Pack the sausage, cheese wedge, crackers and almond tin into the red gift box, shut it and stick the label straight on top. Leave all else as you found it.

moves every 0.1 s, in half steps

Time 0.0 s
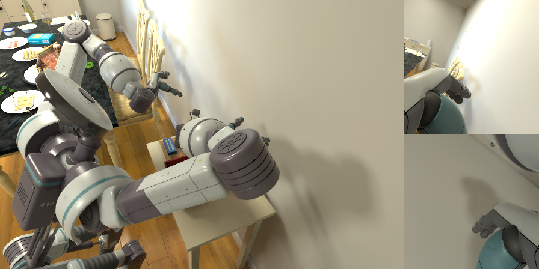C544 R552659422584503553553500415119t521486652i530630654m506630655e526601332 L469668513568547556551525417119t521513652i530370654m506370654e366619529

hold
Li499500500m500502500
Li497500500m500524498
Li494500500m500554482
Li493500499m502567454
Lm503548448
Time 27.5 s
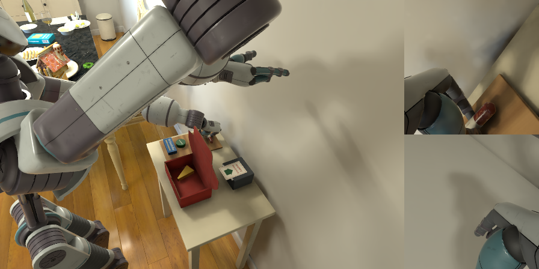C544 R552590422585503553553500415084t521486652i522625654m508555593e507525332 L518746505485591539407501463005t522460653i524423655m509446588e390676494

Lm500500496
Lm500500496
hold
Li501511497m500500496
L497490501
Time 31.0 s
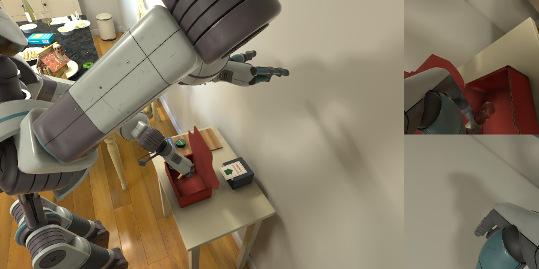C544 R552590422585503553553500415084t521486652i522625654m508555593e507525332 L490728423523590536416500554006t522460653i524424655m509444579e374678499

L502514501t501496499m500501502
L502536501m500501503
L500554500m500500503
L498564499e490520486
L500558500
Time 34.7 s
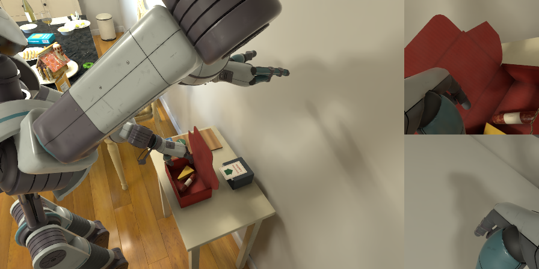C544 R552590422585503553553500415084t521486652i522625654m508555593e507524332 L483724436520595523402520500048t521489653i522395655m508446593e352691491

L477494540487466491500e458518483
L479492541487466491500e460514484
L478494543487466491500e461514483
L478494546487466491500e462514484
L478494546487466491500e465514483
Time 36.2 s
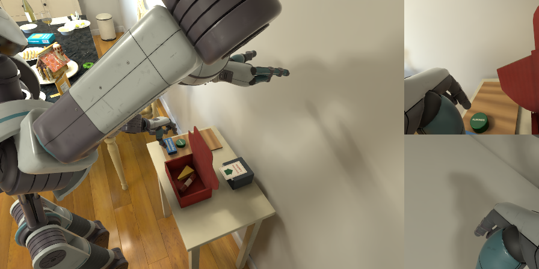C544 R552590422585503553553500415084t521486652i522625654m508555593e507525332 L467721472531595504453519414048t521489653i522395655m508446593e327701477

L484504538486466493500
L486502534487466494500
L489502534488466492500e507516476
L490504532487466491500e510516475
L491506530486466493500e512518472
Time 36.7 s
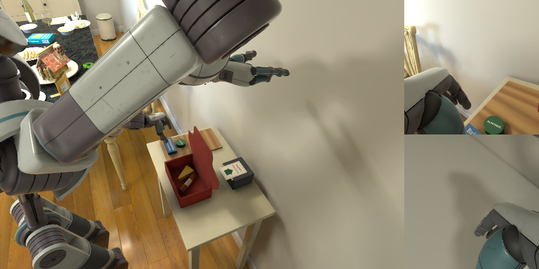C544 R552590422585503553553500415084t521486652i522625654m508555593e507524332 L463721483539592502487508401049t521489653i522395655m508446593e327706470

L494510530487470494500e514518473
L498512530492476494500e510512482
L499514523495486497500e507508490
L499506512498494499500e503504495
Le501502498
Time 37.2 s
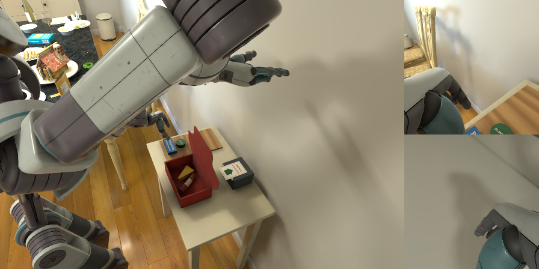C544 R552590422585503553553500415084t521486652i522625654m508555593e507525332 L462724490542591502506499400049t521489653i522395655m508446593e329709466

hold
hold
L526516501
L554534503
L570548504e557510491
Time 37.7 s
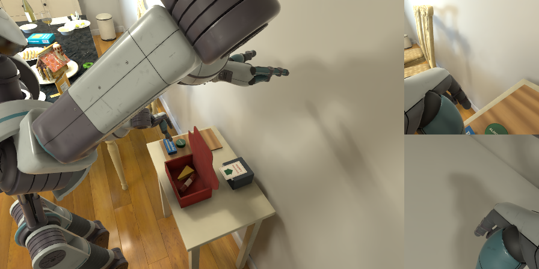C544 R552590422585503553553500415084t521486652i522625654m508555593e507525332 L467728490542591502506500400049t521489653i522395655m508446593e334710465

L568554503e554508491
L549556502e535508488
L524556500503500499500e515508486
L507546500e501506488
L501538498e494504491
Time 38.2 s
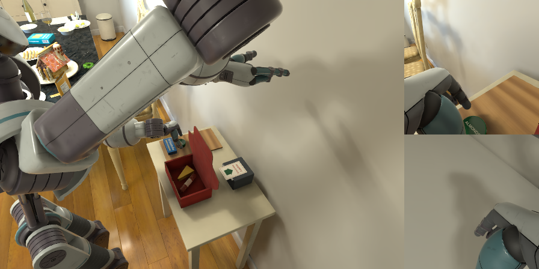C544 R552590422585503553553500415084t521486652i522625654m508555593e507525332 L479741490542591503506500400049t521489653i522395655m508446593e342712462

L500526500
L500512500
L500504500
hold
Lt500496500i500501500
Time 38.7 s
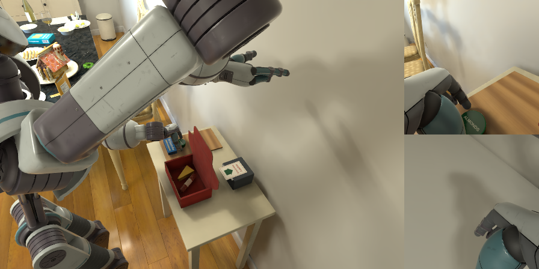C544 R552590422585503553553500415084t521486652i522625654m508555593e507525332 L479745490542591503506501400048t521489653i522395655m508446593e342712461

Lt500493500i500505500
Lt500490500i500508500
Lt500489500i500510500
Lt500490500i500511500
Lt500491500i501511500
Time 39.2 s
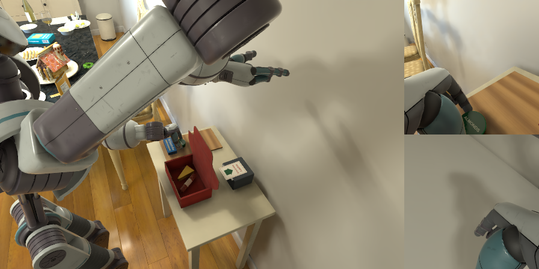C544 R552590422585503553553500415084t521486652i522625654m508555593e507525332 L479745490542591503506501400031t521477653i522405655m508446593e342712461

Lt500500499i500503500
Lt500499499i500503499m500500499
Lt501495499i501506499m501500496
Lt501492499i501508499
Lm500500496
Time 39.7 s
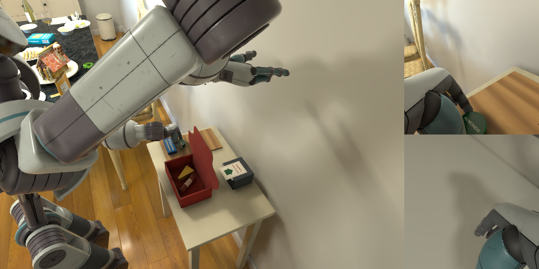C544 R552590422585503553553500415084t521486652i522625654m508555593e507525332 L479745490542591503506501400029t521476653i522408655m509446589e342712461

Lt501490499i501509499m500500496
Lm500500496
Lt501490499m500500496
Li501510499m500500496
L500496500
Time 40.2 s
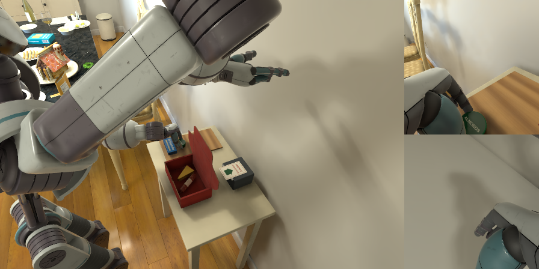C544 R552590422585503553553500415084t521486652i522625654m508555593e507525332 L479745490542591503506501400028t522476653i522408655m509446583e342712461

L499478497m500500496
L499456487500502500500
L502442462500510500500e502496508
L501440438500518500500i501510498m500499499e498494511
L505446421497524501500e498498506
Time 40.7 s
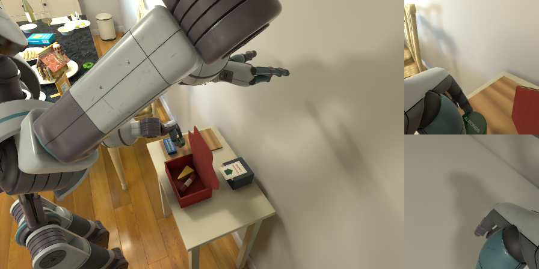C544 R552590422585503553553500415084t521486652i522625654m508555593e507525332 L479732480542591499497501400029t522476653i522409655m509445579e342712462

L509454412497526501500e504500501
L513464407500526500500e512504493
L516468406500524500500e517504490
L518476403497522501500e525506485
L522478404497522501500e530506484
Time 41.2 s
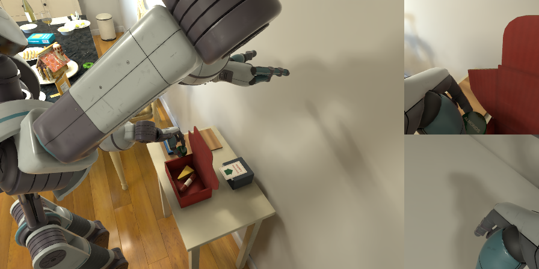C544 R552590422585503553553500415084t521486652i522625654m508555593e507524332 L482724457541591491477501403029t522476653i522409655m509445579e346712460

L525484403499522502500e532508481
L528486406500522500500e536508479
L533490406498524499500e538508480
L536498406497524501500e538506480
L539506408497526501500e540504481
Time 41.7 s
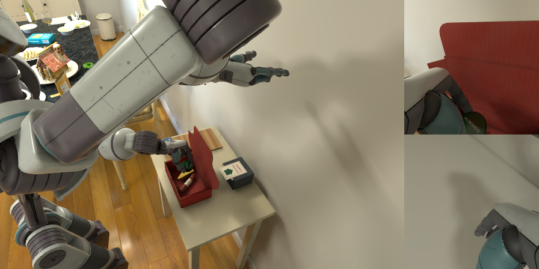C544 R552590422585503553553500415084t521486652i522625654m508555593e507525332 L491721428537591481454500411029t522476653i522409655m509445579e356715454

L541514412498528499500e536502483
L534526426498520499500e526506479
L527528446498512499500e520506478
L515520471e509504487
L504508491
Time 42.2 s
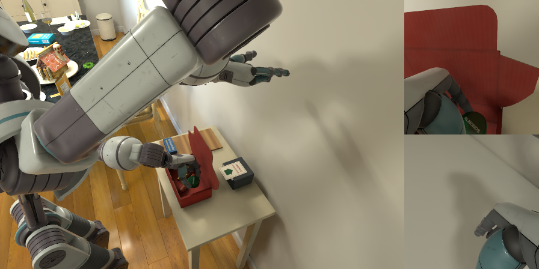C544 R552590422585503553553500415084t521486652i522625654m508555593e507525332 L498727413534591476443500418029t522476653i522409655m509445579e363716449

hold
hold
hold
hold
L501524498500498500500
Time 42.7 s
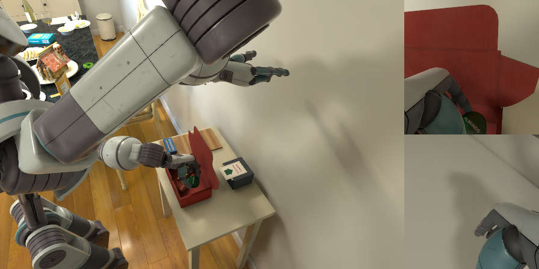C544 R552590422585503553553500415084t521486652i522625654m508555593e507525332 L498727413535590475443500418029t522476653i522409655m509445579e363716449

L501548498503498499500
L501564498e480504494
L500564500e482502498
L499554502e483502496
L498540499e487504494
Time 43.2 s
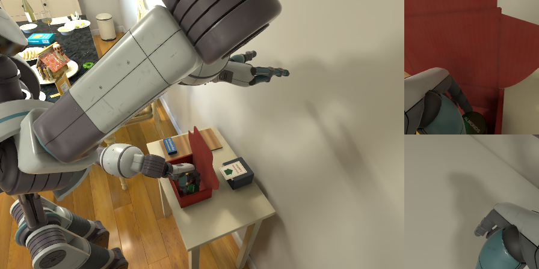C544 R552590422585503553553500415084t521486652i522625654m508555593e507525332 L498743413535591477444500417029t522476653i522409655m509445579e358717447

L500528500e492502497
L498524499t500493499i501507499e494502498
L500514500t500498500i500502500
Lt500501500i500499500
R500500500 L500500500
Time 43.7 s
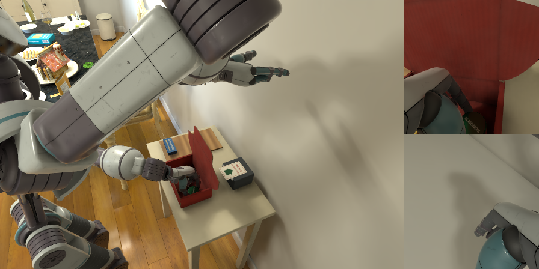C544 R552590422585503553553500415084t521486652i522625654m508555593e507525332 L498747413535591477444501417031t521477653i522407655m509445579e357717447

Lt500501500i500499500
Lt500501500
Lt500503500i500497500
Lt500505500i500495500m500501504
Lm500501508
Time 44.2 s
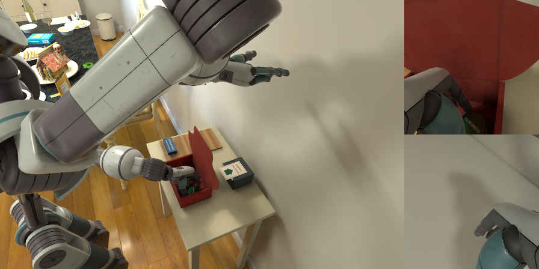C544 R552590422585503553553500415084t521486652i522625654m508555593e507525332 L498747413535591477444501417035t521480653i522404655m509445580e357717447

Lm500502509
Lm500500508
Lm500500506
Lm500499504
hold
hold
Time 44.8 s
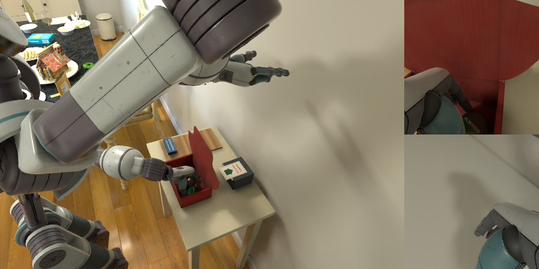C544 R552590422585503553553500415084t521486652i522625654m508555593e507525332 L498747413535591477444501417039t521483653i521402655m509446592e357717447

L500472500
L499440502t500501500i500498500e514496507
L494420508503502502500t500503500i500496500e522490520
L486418517509506508500e525484531
L474438531514512515500e520480545
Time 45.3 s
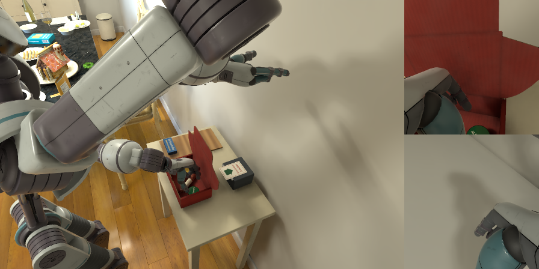C544 R552590422585503553553500415084t521486652i522625654m508555593e507525332 L496732415533592479442502418043t521485653i521399655m509446592e361715451

L467462545521518519500e511474558
L458478561524520521500e497470571
L456476572525520520500e490462578
L452480581522520520500e481458581
L452484588522518520500e476456581
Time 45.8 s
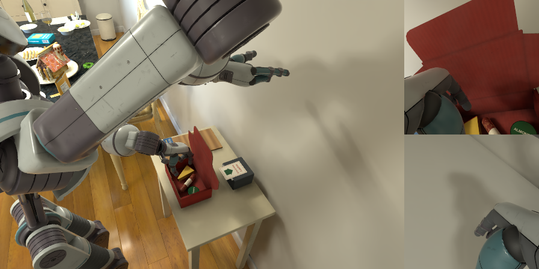C544 R552590422585503553553500415084t521486652i522625654m508555593e507525332 L485724432514599495428507431044t521486653i521398655m509446592e359707469

L454486592522518520500e473454578
L457488592521518519500e469452573
L460488594521518519500e467448569
L463492593521518519500e466446567
L465496593522518520500e469446563
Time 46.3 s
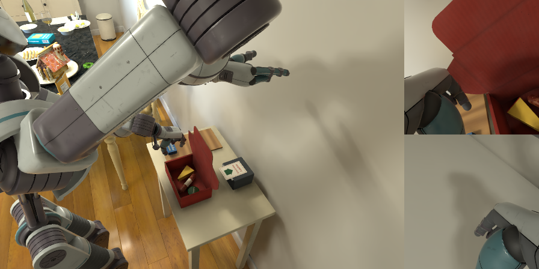C544 R552590422585503553553500415084t521486652i522625654m508555593e507524332 L472721458498599515416507446044t521486653i521398655m509446592e351693489

L467500591522520520500e470448557
L476502585524520519500e476452549
L480508576524518519500
L483514564519514515500
L489516548512510511500
